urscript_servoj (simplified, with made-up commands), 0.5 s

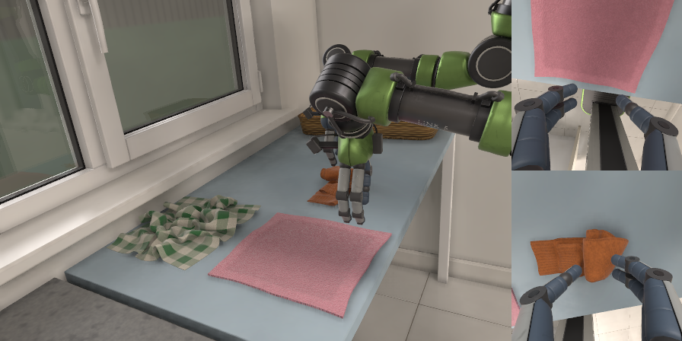R joints 0 9 90 34 -97 95, 519 -174 867, 0 -12 -99, 0 -99 12, 42, tips 0 -30 145, 12 29 147, -12 30 146. L joints 0 -18 120 40 -97 102, 352 149 897, 0 0 -100, 8 -100 0, 56, tips 0 37 146, 12 -36 146, -12 -36 147. Torso joints 709. Base. Camera 126 782 1231, 53 -77 -35, -84 -53 -12
right: servoj([-0.0055, 0.1503, 1.5636, 0.5864, -1.6860, 1.6525])
right: rq_move(169)
right: set_thumb([0.000, -0.030, 0.145])
right: set_index([0.012, 0.029, 0.147])
right: set_middle([-0.012, 0.030, 0.146])
left: servoj([-0.0066, -0.3057, 2.0990, 0.6989, -1.6904, 1.7779])
left: rq_move(143)
left: set_thumb([0.000, 0.037, 0.146])
left: set_index([0.012, -0.036, 0.146])
left: set_middle([-0.012, -0.036, 0.147])
set_torso([0.709])
set_base([0.000, 0.000, 0.0000])

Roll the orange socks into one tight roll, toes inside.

right: servoj([0.2446, 0.1852, 1.4785, 0.9115, -1.8168, 1.4888])
right: set_thumb([0.000, -0.030, 0.146])
left: rq_move(142)
set_base([0.000, 0.000, 0.0001])
